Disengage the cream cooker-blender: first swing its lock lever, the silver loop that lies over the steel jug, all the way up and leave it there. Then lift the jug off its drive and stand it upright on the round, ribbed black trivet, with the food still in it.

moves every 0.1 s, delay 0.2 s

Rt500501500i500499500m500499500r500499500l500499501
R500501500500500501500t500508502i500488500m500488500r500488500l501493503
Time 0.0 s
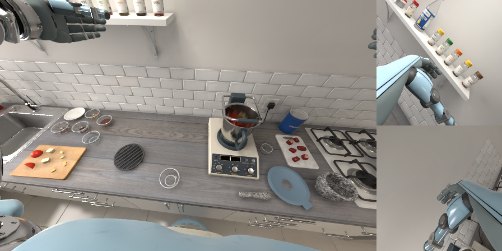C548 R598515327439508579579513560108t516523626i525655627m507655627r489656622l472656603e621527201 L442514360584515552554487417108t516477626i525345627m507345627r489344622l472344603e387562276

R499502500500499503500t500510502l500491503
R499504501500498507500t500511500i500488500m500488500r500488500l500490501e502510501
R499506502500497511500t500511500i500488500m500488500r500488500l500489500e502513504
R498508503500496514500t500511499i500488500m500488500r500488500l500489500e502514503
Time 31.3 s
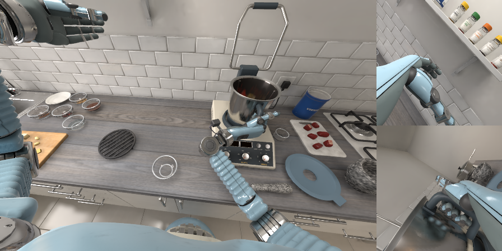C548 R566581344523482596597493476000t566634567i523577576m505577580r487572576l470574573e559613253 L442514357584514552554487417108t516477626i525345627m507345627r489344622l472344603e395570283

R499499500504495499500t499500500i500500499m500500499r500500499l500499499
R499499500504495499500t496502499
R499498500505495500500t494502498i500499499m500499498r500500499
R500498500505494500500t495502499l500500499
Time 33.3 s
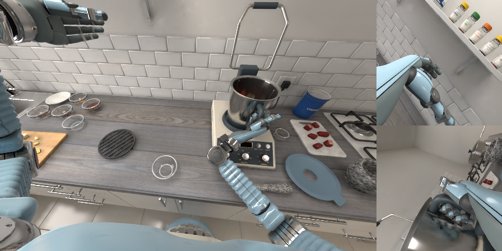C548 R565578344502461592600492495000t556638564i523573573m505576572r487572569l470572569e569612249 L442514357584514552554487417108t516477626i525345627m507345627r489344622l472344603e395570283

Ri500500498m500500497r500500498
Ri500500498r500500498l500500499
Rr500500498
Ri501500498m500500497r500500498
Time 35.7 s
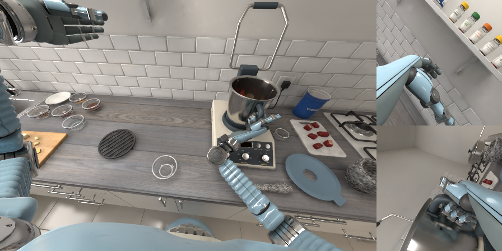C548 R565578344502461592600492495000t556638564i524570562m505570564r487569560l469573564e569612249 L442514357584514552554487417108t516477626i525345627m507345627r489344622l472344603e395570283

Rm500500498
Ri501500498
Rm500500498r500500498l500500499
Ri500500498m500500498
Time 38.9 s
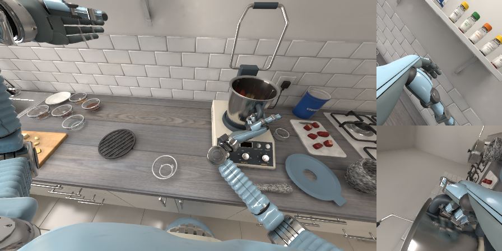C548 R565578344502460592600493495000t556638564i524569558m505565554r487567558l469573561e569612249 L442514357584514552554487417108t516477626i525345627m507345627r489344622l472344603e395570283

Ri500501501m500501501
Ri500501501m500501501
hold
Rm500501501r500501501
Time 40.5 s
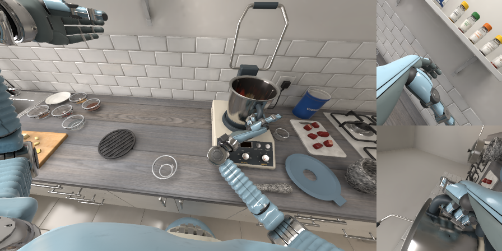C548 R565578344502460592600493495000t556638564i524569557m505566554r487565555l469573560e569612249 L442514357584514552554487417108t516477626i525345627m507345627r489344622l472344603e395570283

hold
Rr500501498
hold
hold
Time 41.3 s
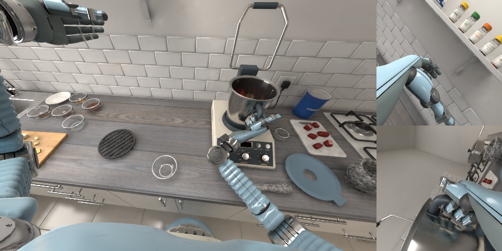C548 R565578344502460592600493495000t556638564i524568557m505566554r487564553l469573560e569612249 L442514357584514552554487417108t516477626i525345627m507345627r489344622l472344603e395570283

hold
hold
R500500499500500500500r500501498
hold
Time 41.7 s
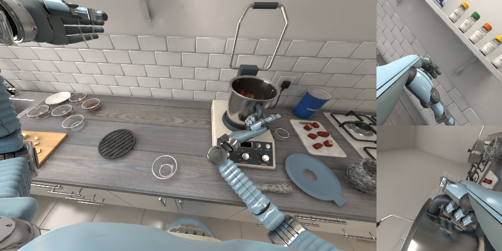C548 R565578344502460592600493495000t556638564i524568557m505566554r487564552l469573560e569612249 L442514357584514552554487417108t516477626i525345627m507345627r489344622l472344603e395570283

hold
Rr499501498
hold
hold
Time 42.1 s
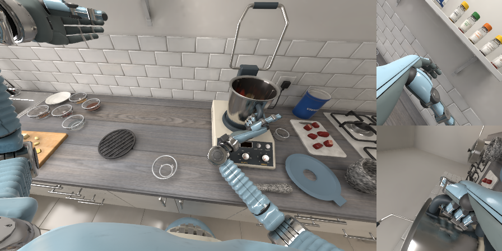C548 R565578344502461592600493495000t556638564i524568557m505566554r488563551l469573560e569612249 L442514357584514552554487417108t516477626i525345627m507345627r489344622l472344603e395570283

Ri500501499r500501498
hold
hold
Rr500501498
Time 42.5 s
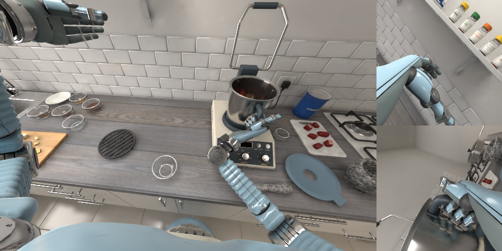C548 R565578344502461592600493495000t556638564i524568557m505566554r487563550l469573560e569612249 L442514357584514552554487417108t516477626i525345627m507345627r489344622l472344603e395570283

hold
hold
Rr500501498
hold
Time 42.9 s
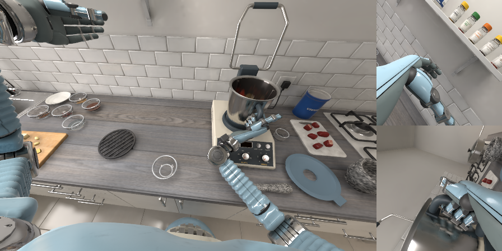C548 R565578344502461592600493495000t556638564i524568557m505566554r487563550l469573560e569612249 L442514357584514552554487417108t516477626i525345627m507345627r489344622l472344603e395570283

hold
Rr500501498
hold
Rl500500499
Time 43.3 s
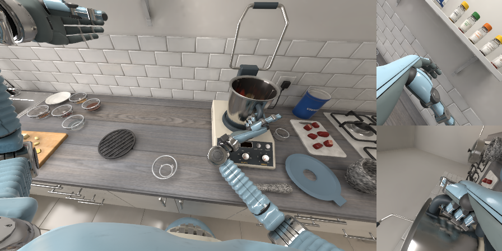C548 R565578344502460592600493495000t556638564i524568557m505566554r487562549l469573560e569612249 L442514357584514552554487417108t516477626i525345627m507345627r489344622l472344603e395570283

Rr500501498
hold
hold
R499500499
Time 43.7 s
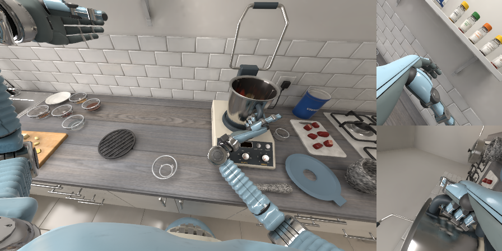C548 R565578344502460592600493495000t556638564i524568557m505566554r487562549l469572559e569612249 L442514357584514552554487417108t516477626i525345627m507345627r489344622l472344603e395570283

Rl500500499
hold
hold
hold
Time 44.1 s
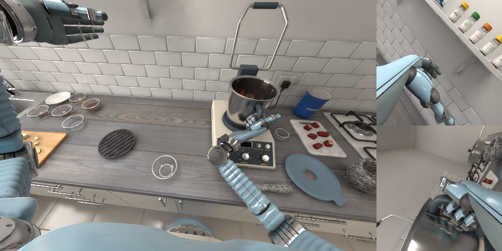C548 R565578344502460592600493495000t556638564i524568557m505566554r487562549l469572559e569612249 L442514357584514552554487417108t516477626i525345627m507345627r489344622l472344603e395570283

hold
hold
hold
hold
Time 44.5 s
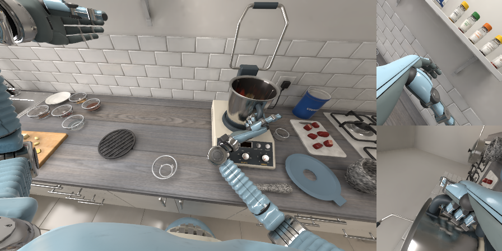C548 R565578344502460592600493495000t556638564i524568557m505566554r487562548l469572559e569612249 L442514357584514552554487417108t516477626i525345627m507345627r489344622l472344603e395570283

hold
hold
hold
hold
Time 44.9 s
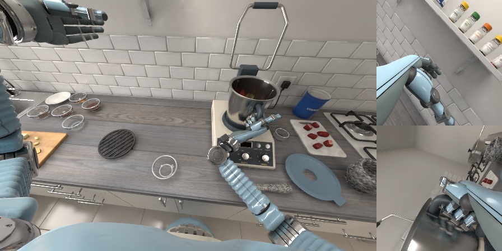C548 R565578344502460592600493495000t556638564i524568557m505566554r487562548l469572559e569612249 L442514357584514552554487417108t516477626i525345627m507345627r489344622l472344603e395570283

hold
hold
hold
hold
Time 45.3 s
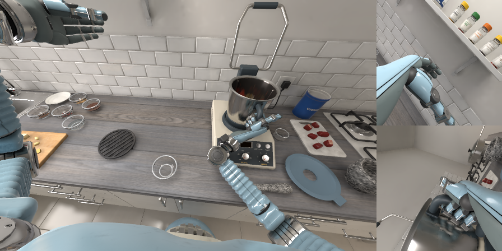C548 R565578344502460592600493495000t556638564i524568557m505566554r487562548l469572559e569612249 L442514357584514552554487417108t516477626i525345627m507345627r489344622l472344603e395570283

hold
hold
hold
hold
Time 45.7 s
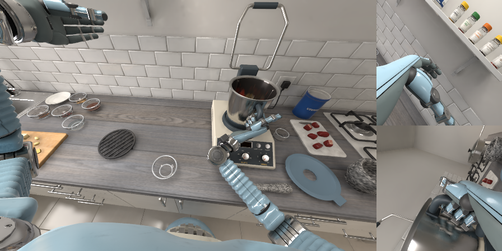C548 R565578344502460592600493495000t556638564i524568557m505566554r487562548l469572559e569612249 L442514357584514552554487417108t516477626i525345627m507345627r489344622l472344603e395570283

hold
hold
hold
hold
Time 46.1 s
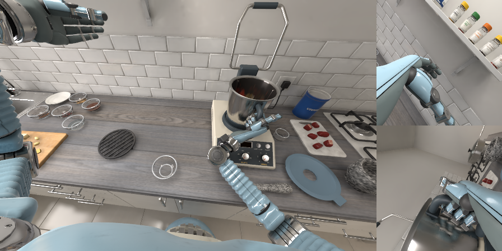C548 R565578344502460592600493495000t556638564i524568557m505566554r487562548l469572559e569612249 L442514357584514552554487417108t516477626i525345627m507345627r489344622l472344603e395570283

hold
hold
hold
hold
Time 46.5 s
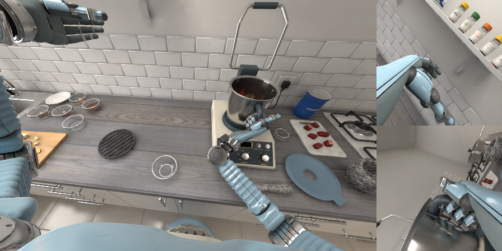C548 R565578344502460592600493495000t556638564i524568557m505566554r487562548l469572559e569612249 L442514357584514552554487417108t516477626i525345627m507345627r489344622l472344603e395570283

hold
hold
hold
R500499499501500500500
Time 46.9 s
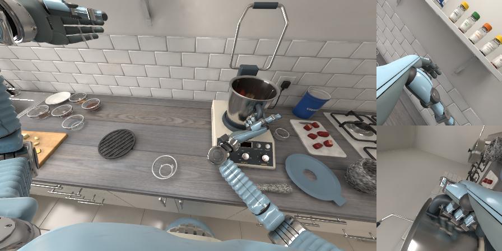C548 R565578344502460592600493495000t556638564i524568557m505566554r487562548l469572559e569612249 L442514357584514552554487417108t516477626i525345627m507345627r489344622l472344603e395570283

R500496499502500500500
R499492499503500500500
R499488499504500500500r500501498
R500482498i500501501m500501501r500501501
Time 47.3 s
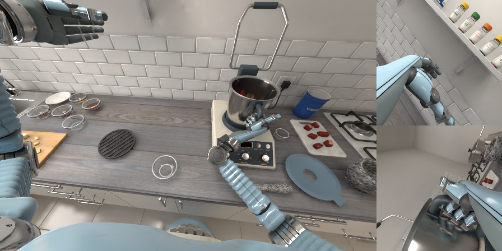C548 R565577344502459591600493495000t556638564i524568557m505566554r487562548l469572559e569612249 L442514357584515552554487417108t516477626i525345627m507345627r489344622l472344603e395570282

R500476497503500500500 L500499498
R500470495i500501498m500501499r500501498l500500499
R500466495e503496507
R500471495504500500500e504496507
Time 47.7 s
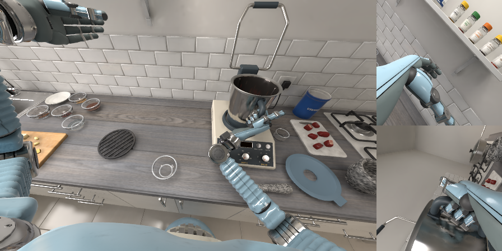C548 R565570343502458591600493495000t556638564i524569559m505566555r487562550l469572559e569612250 L442514357584515552554487417108t516477626i525345627m507345627r489344622l472344603e395569282

R499478495e503498506
R499488497
R500493499r499501498
hold
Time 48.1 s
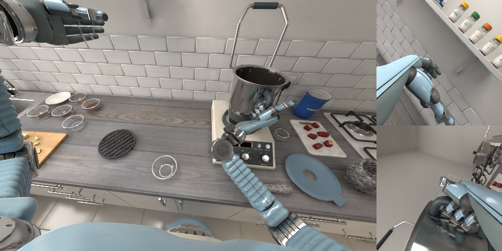C548 R565561341502458591600493495000t556638564i524568558m505565554r487562548l469572558e570611252 L442514357584515552554487417108t516477626i525345627m507345627r489344622l472344603e395570282

hold
Rr500501498
hold
hold
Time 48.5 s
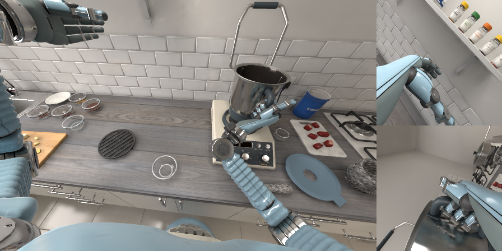C548 R566560341502457590600493495000t556638564i524568558m505565554r487561547l469572558e570611252 L442514357584515552554487417108t516477626i525345627m507345627r489344622l472344603e395569282

hold
hold
hold
hold
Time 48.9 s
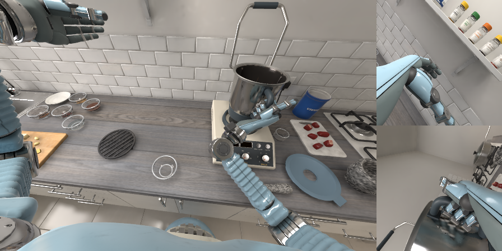C548 R565560341502457590600493495000t556638564i524568558m505565554r487561547l469572558e570611252 L442514357584515552554487417108t516477626i525345627m507345627r489344622l472344603e395569282

hold
hold
hold
hold
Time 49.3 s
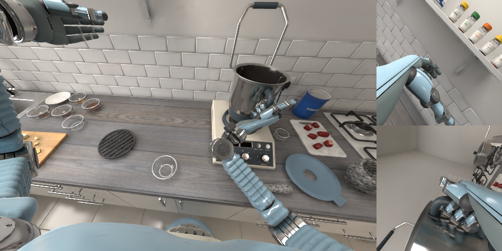C548 R565560341502457590600493495000t556638564i524568558m505565554r487561547l469572558e570611252 L442514357584515552554487417108t516477626i525345627m507345627r489344622l472344603e395570282

hold
hold
hold
hold
